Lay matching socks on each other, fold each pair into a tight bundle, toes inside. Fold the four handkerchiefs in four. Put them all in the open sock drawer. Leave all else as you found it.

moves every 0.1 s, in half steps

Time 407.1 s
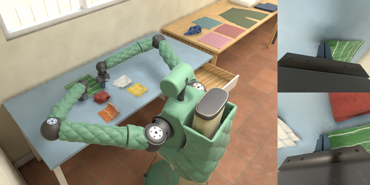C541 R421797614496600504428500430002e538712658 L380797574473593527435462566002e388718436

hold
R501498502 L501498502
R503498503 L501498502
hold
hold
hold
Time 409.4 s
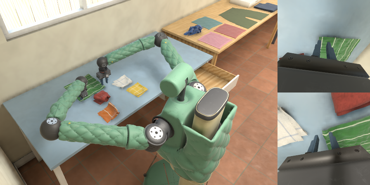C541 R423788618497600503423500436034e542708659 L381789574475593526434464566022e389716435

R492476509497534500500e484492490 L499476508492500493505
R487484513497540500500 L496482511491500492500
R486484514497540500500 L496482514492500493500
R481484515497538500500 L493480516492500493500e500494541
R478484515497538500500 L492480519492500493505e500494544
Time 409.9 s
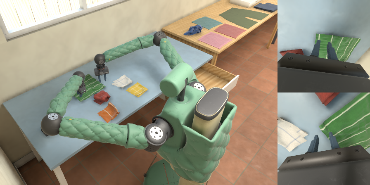C541 R419784621499600502406499465034e539705657 L379785577481596519432473569029e389713440

R477486516497540500500 L489482519491500492500e499498547
R475490517499540498500 L491486520491500492500
R477494519499538498500 L489490522494500492500
R478496518497538500500 L490492523494500492500
R478496515498538501500 L489496522493500495500
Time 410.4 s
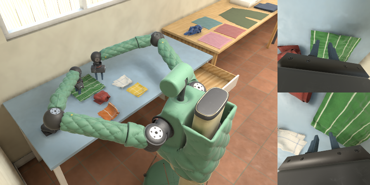C541 R412783626500600500400500500034e535705655 L376782583489599512431484570029e390712449

R480498516500540500500e467508485 L488498523493500495503
R480500514500538500500e466506484 L487500526495498494500
R477502516500540500500e466510484 L483502527495498494504
R475506517501540502500e463514483 L483504529493498495500
R475508517501538502500 L481508531493500495500
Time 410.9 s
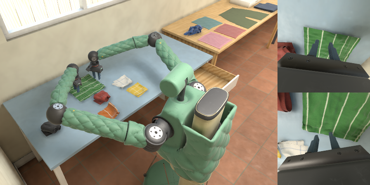C541 R406785630500600500406500535034e530704651 L371784590494600506429491570033e390714459

R475508517500538500500 L479508535493498495500
R475510517500538500500 L478510536496498495500e506518567
R474512519500540500500 L477510539496498495500e507522572
R475512520501538502500 L476512534493500495503e508528573
R480510514501530502500 L483512529495500497500
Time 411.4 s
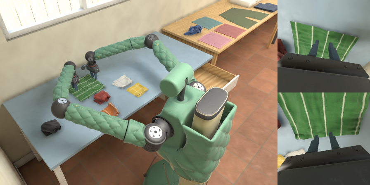C541 R399788635500600500423500564034e523706648 L365788599499600501428499570035e391717473

R485508510500522500500 L488508523497500497500
R494500505500512500500 L493502511
R498498501
hold
hold
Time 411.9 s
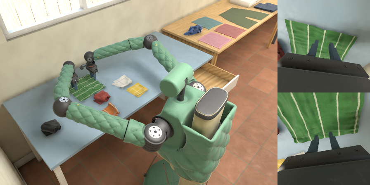C541 R397789636500600500428500569034e521707647 L364789601500600501428500570036e392718477

hold
hold
R503518497 L504516499
R505536496 L506536498
R505550496 L503550497e498536522
R502544499 L502544499e499530521
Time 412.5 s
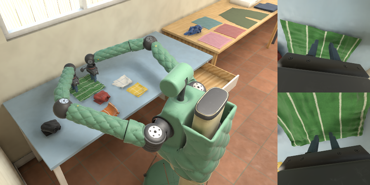C541 R397796635500600500428500569034e521710648 L364795601500600500428500570036e391722477

R502528499 L503528500
hold
R504498499
L502494499500500500497
L502496499
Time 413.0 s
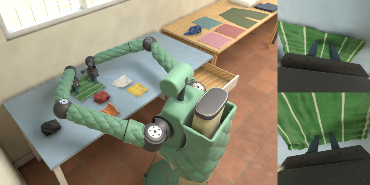C541 R397800635500600500428500569034e520711648 L364799601500600500428500570036e391723477

hold
L503498500
R502502499 L503500500
L503504500
L502504499
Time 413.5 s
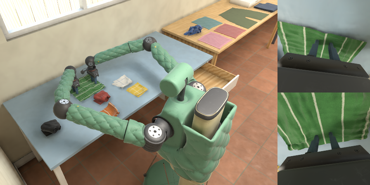C541 R397800635500600500428500569034e520712648 L364800601500600500428500570033e391723478

R502504499 L502506499498500501503
L502506499498500501503
L502506499500500500503
L502504499
R502504499500500500495 L502504499500500500493
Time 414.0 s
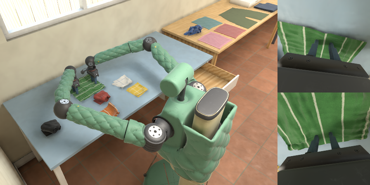C541 R397800635500600500428500569034e520712648 L364800601500600500428500570035e391724478

hold
hold
hold
R503504500500500500494 L502504499500500500496
hold
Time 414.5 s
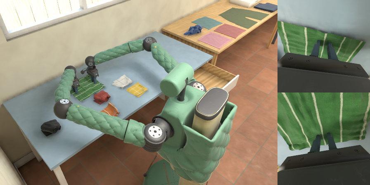C541 R397800635500600500428500569024e520712648 L364800601500600500428500570025e391724478

L502502499
hold
R502502499500500500496 L503504497501500502494
hold
hold
R504504499 L502502499
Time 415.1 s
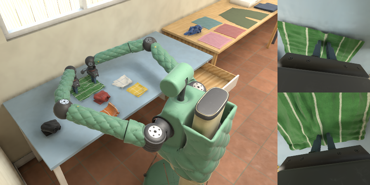C541 R397800635500600500428500569020e520712648 L364800601500600500428499570018e391723478

R504504499500500500494 L502502499500500500496
hold
L502504499
R502502499
R502504499500500500493 L502502499500500500493
R502504499498500501493 L502504499500500500493
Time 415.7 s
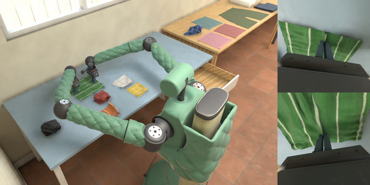C541 R397800635500600500428500569005e520712648 L364800601500600500428500570005e391724478

R503504500498500501495 L503504500500500500495
hold
hold
L502502499
hold
L502504499
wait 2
R503490497 L502490499
R503474497502500499500 L503474497
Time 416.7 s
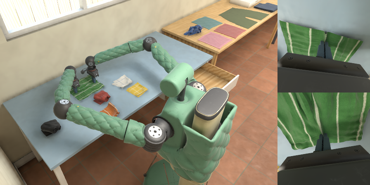C541 R397799635500600500428500569002e520712648 L364799601500600500428500570002e391724478

R502450496 L503450497498498501500
R503430495 L503430497e508480517
R503422497 L504422499e509478518
R500422500 L503422500e509480518
R498428501 L500430503e511484520
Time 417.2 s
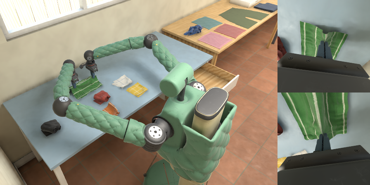C541 R397786635500600500428500569002e522705647 L364786601499600500428500569002e392716477

R497430503 L497430505e511482527
R495432509 L495430509500502500500
R490434516500502500500 L488432517
R483442524500504500500 L479442528500504500500
R475456533500504500500 L472458538
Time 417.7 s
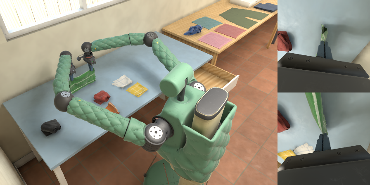C541 R394767638500600500429500570002e521699644 L361767605500600500429500570002e395710482

R467476545 L465476546e525514585
R463488550 L461488550e528520593
R469496541 L467496542
R478496530 L478496530
R490498513 L492496512
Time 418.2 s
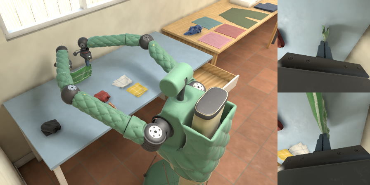C541 R386765648501600500430501571002e513703639 L352765616500600499429501571002e400712497

hold
hold
R503496500
hold
hold
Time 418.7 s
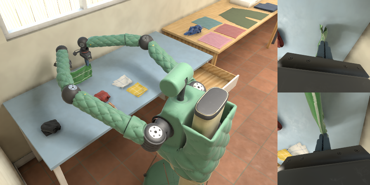C541 R385764649500600500430500571002e513703639 L352764616500600500429500571002e401712498

hold
L502496499
hold
hold
hold
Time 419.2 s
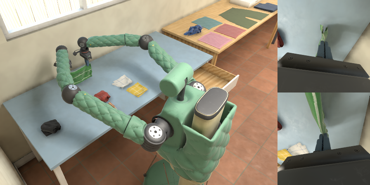C541 R385764649500600500430500571002e513703639 L352764616500600500429500571002e401712498

hold
hold
hold
hold
R508506494 L506506495
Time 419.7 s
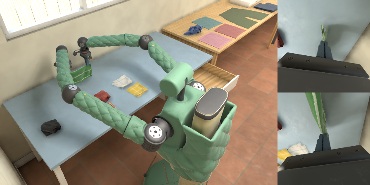C541 R385764649500600500430500571002e513703639 L352764616500600500429500571002e401712498

R512518490 L512518490
R521528481e498518504 L521528481
R527532473 L527532473501502502500
R532530466504500505500 L532530466505502503500e483514463
R536524466506500508500 L536522466508500507500
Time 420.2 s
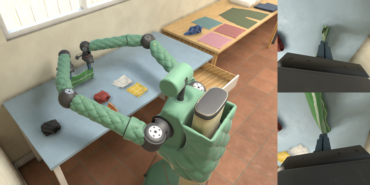C541 R389771645500600501430500571002e518702643 L356771612499600500430499571002e397713489

R540522463508500509500 L540520463509500508500
R538520464508500509500 L538520464509500508500
R533524468512500511500 L534524465512500511500
R532526469514500514500 L532526469514500514500e487508452
R533528468515500516500 L532528469515500516500
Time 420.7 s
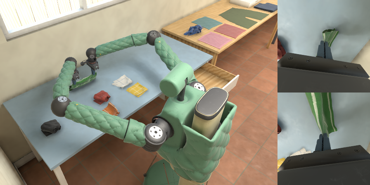C541 R399779635489599511430485570002e528698648 L365779602489599511431484570002e392713471

R532526469515500516500e515488503 L533526471515500516500
R533530471515500516500 L532530469515500516500
R530530471515500516500 L530530471517500515500
R530532471517500517500 L530530471517500515500
R530532471517500517500 L531532472515500516500e494514464
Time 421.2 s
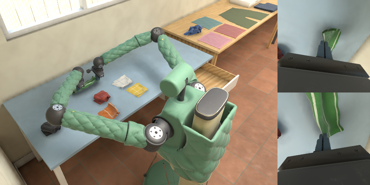C541 R405786628477594523434467567002e535692649 L372786596476594524434467567002e390714455

R531530472515500516500 L531532472515500516500e495512468
R531528472514500514500 L531528472515500516500
R531528472513500513500 L533528471514500514500
R533528471513500513500e491522505 L533528471512500511500
R527524476510500510500e493536513 L528522475510500510500
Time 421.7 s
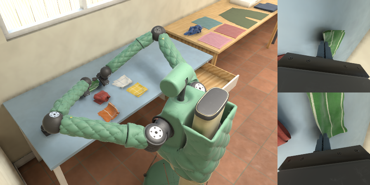C541 R414795620464586537440448561002e536690649 L380795587463585537440448561002e389716445

R520516484508500507500e493540516 L519516482506500508500
R512508490504500505500 L512508490
hold
L503496500
hold
L503496500501500502500
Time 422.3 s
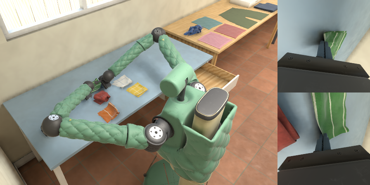C541 R416798618461583540441444559002e536694651 L383798585461583539441445559002e388718442

hold
R504496502 L502496499
R505496503
R505498503 L499496498
R505498503 L499496498
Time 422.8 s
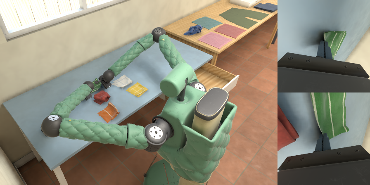C541 R416798618461583540441444559002e537694651 L382798584460583539442444559002e388718442

hold
R504496502 L500498497
R504496502
L500496497
R504498502
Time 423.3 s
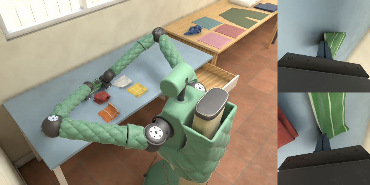C541 R417798618461583540441444559002e537694651 L382798584460583539442444559002e388718441

hold
hold
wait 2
R498492504500502500516 L498494504500500500516
R495490507 L495490507
R497492505
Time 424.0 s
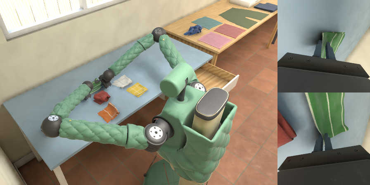C541 R417797619461583540442445559008e537694651 L381797584460583539442444559014e388718441

hold
R503496500
hold
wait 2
R511486491 L514486492
R517474483500498500503 L523474484500502500503
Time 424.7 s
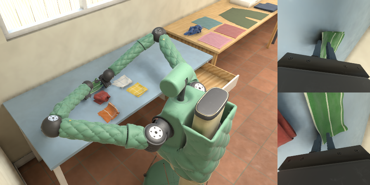C541 R417795618461583540442444559018e538693651 L382796584460583539442444559018e388718441

R519462482502490496500 L520462484494508499500e505482496
R515460490502484490500 L510460490489516499505e505476503
R509468495500476484500 L500464500483524498500
R503476500501470482505 L494476505479530496503
R503482503502468480500 L486482508478530498500
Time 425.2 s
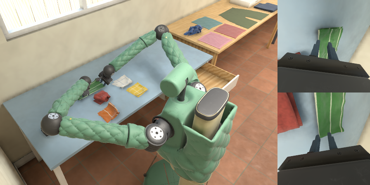C541 R419788617464587534426451546026e542688651 L383788583469588535453454575026e390712439

R503480503502468480503 L483480508478532498503
R503480503501468479500e495500497 L482478509478532498500
R503480503501468479503 L482478512479532496503
R503480503502468480500 L480480514479532496500e500496548
R504482505502466480503 L477484513478532498503
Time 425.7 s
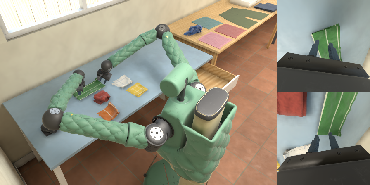C541 R419784617472592526408466521035e543687651 L377784585480595524477472593035e390709446

R502488506502466480500 L478486515478532498500
R501494504502468480503 L480492514478530498503
R498494501502468483500 L481494515482532497500
R499496498502466486503 L484496518486534496503
R497498497501466489500 L486498521489536493500e499522552
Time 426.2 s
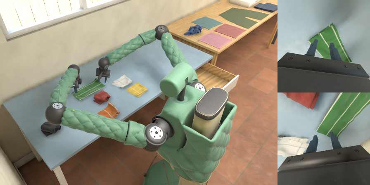C541 R419783618480596520402481492041e542689651 L372783590489599513504488599041e391710456

R494500492501466489503 L489500527490536490503e501522558
R490500490500466490500 L488500533490536490500
R488500489500464490503e472522497 L488500536489536493503
R488502489500464490500 L489500537489536493500
R489500486502464490503 L492502538491536492503
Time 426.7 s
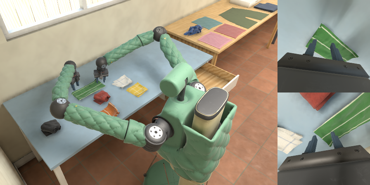C541 R415784615483598514408490462050e539692651 L368784598500600505535496593050e391714469

R487502484502466490500 L497502538490536490500
R486500486500466490503 L498502535488536492503
R486502483500464490500 L502500534489536493500e518522586
R486504486500466490503 L505502529491534492503
R481502479501470492500 L514504530492532493500
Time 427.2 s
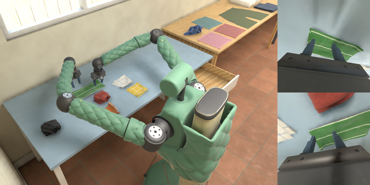C541 R411785612489599510424498435056e533696650 L368785607509599494563499578056e395718486

R473506476501476492503 L525506534492526493503
R457514465502484496500e434524469 L542512543495516497500
R445520457e425526461 L559520550
R453518461e434528466 L557520539
R466514471e449530475 L547514524
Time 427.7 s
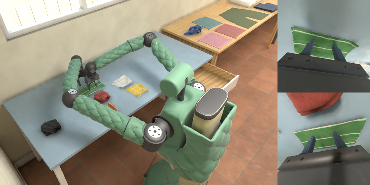C541 R400790603491599510430501428059e520699643 L380790618510599490570500571059e398721498

R483506485e467522485 L528504509
hold
hold
hold
hold
hold
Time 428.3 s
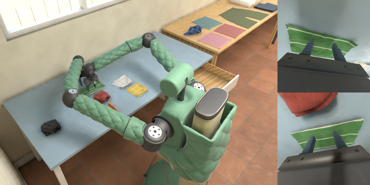C541 R398790602490599510430500428059e517700642 L382790618510599490570500572059e399721499

hold
L503496497
hold
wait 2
R500514497500502500500 L502514499
R499530496500504500500 L502532496500502500500e502528519
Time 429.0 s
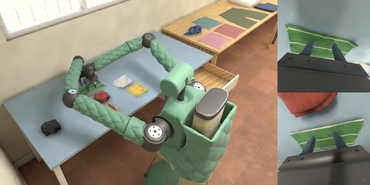C541 R398792602490599510430500429059e517700642 L382792618510599490570500571059e399722499

R499542496 L502544496500504500500
R502538499 L502536499
R503524497 L503522500
R503506497
hold
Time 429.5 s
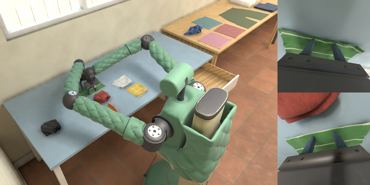C541 R398799602491599510429500430059e515704642 L382799618510599490571500570059e398725499

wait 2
L502498499
R503500500 L502500499
R501504502 L502502499
R500506500 L503504497
R500508500
L502506499
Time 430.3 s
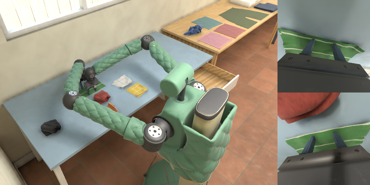C541 R398799602490599510429500430059e515705642 L382799618509599490571500570059e398726499

hold
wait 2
L502508499
R501506502500500500495 L502506499500500500495
hold
hold
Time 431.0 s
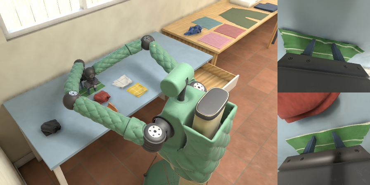C541 R398799602490599510429500430054e515705642 L382799618509599490571500570054e398726499

R502506499
R502506499500502500494 L502506499500500500494
L502504499
R503506500500500500495 L502504499500500500495
hold
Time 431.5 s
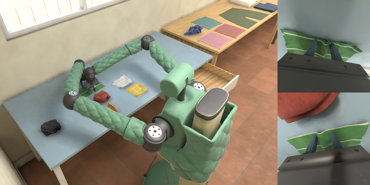C541 R398799602491599509429500430044e515705642 L382799618509599490571500570043e398726499

R503506500500500500494 L503506497500500500494
hold
R502506499500500500495 L503504497500500500495
hold
R503508500500500500494 L502506499500500500494
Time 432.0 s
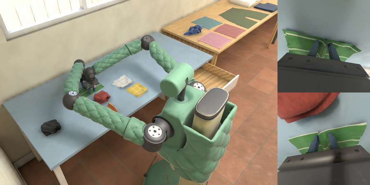C541 R398799602491599509429500430033e515705642 L382799618509599490571500570033e398726499

hold
R503506500500500500494 L502504499499500498494
L502506499
R502506499502500499495 L502506499500500500495
R502508499
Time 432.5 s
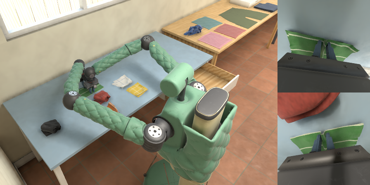C541 R398799602491599510429501430017e515705642 L382799618509599490571500570017e398726499

R502508499501500502494 L503506497500500500494
R503506500
R503506500500500500494 L502506499500500500494
R503508500500500500495 L502506499500500500494
hold
R503506500
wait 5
R503508500
hold
hold
R503506500
hold
hold
hold
R503508500
hold
R503506500
hold
hold
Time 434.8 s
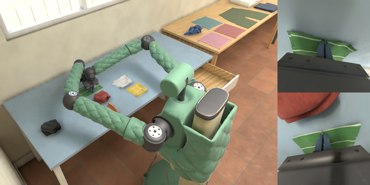C541 R398799602490599510429500430004e515705642 L382799618509599490571500570003e398726499

R503508500
hold
hold
R503506500
hold
hold
R503508500
hold
R503506500
hold
hold
R503508500
hold
hold
R503506500
hold
hold
R503508500
hold
hold
R503506500
hold
hold
R503508500
hold
hold
R503506500
hold
hold
R503508500
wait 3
Le503524516
Le499542511
Le496556508
R503506500 Le498554510
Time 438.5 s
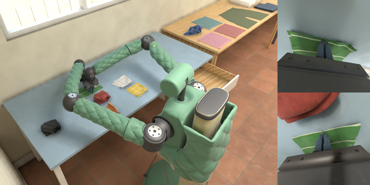C541 R398799602490599510429500430004e515705642 L382799618509599490571500570003e397730498

R503496500 L502496499
R503482500 L502484499499500498500
R503460497 L502462499
R505440496500500500500 L503438497
R506430498 L506428498
